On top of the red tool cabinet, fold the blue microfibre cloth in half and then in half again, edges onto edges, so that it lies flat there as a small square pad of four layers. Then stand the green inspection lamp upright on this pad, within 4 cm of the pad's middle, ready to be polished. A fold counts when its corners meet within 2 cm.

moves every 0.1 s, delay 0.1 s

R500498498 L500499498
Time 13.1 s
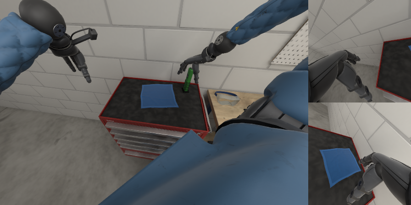C548 R546584372500600500440500580096t517487622i529606624m506607625r482607621e588483304 L425562344500600500560500420096t517513622i529394623m506393625r482393621e404542259

R500499499501503500500t500506502i499494501m500494500r501494500
R500500500502507500500t500511502i499489501m500488500r501488500
R499502499502512501500t500512501i499489501m500488500r501488500
R499502500503515501500t500511500i499488500m500488500r501489500
R499502501503516501500t500510500i499488500m500488500r501488500e479493507
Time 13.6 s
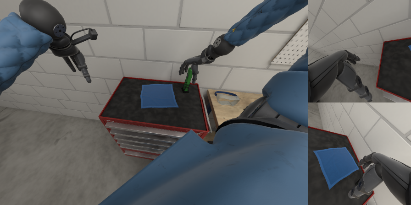C548 R545585372499600502452498588079t517499624i528594625m506595625r483595621e584480305 L425562344500600500560500420096t517513622i529394623m506393625r482393621e404542259

R499502501503516501500t500511500i499489500m500488500r501488500e489499506
R500503501503516501500t500513500i499490500m500488500r501489500
R500503500503516501500t500506500i500498500m500499500r500495500e494502507
R499502500503514501500t500498500i500499500m500499500r500499500
R499501500502511501500t500501500i500498500m500497500r500498500
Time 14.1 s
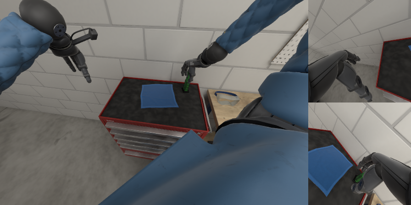C548 R545587374499600508480492598052t517513624i527581625m506582625r484580621e577479308 L425562344500600500560500420096t517513622i529394623m506393625r482393621e404542259

R500500499501507501500t500507499i500495499m500496499
R500499499501503500500t500499500i500499500m500499500r500499500
Rt500502500i500499500m500499500r500499500
R500498498
hold
hold
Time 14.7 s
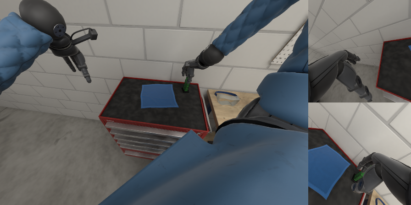C548 R545587375499599510488490599047t517515624i526578625m506578624r485578621e575479309 L425562344500600500560500420096t517513622i529394623m506393625r482393621e404542259

hold
R499497497
Re503501500
hold
L500498498
R500498498
hold
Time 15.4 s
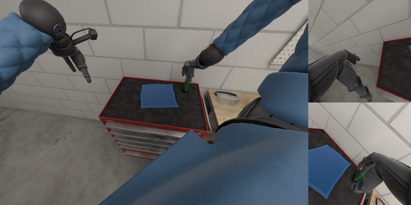C548 R545587374499600510488490599046t517515624i526578625m506578624r485578621e576479309 L425562344500600500560500420096t517513622i529394623m506393625r482393621e404542259

hold
Re511506501
Re522511501
Re524513501
Re524515501
Re525517500
